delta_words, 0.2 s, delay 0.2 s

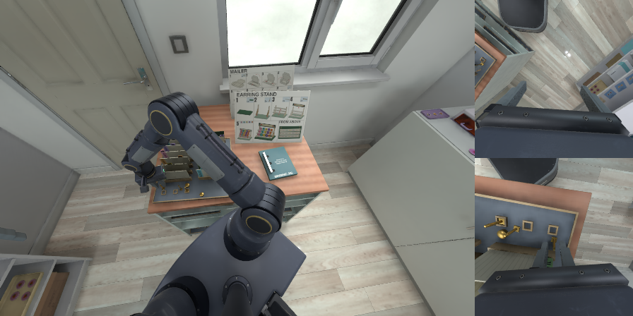R -370 704 319, 0 100 0, -94 0 -34, 23. L -606 456 17, 0 100 0, -69 0 -72, 110. Base. Head -46 56. Camera 756, 0 83 56, 100 0 0

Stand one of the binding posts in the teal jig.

R down 1 close 23 L tipaway 0 B500500500 E500500
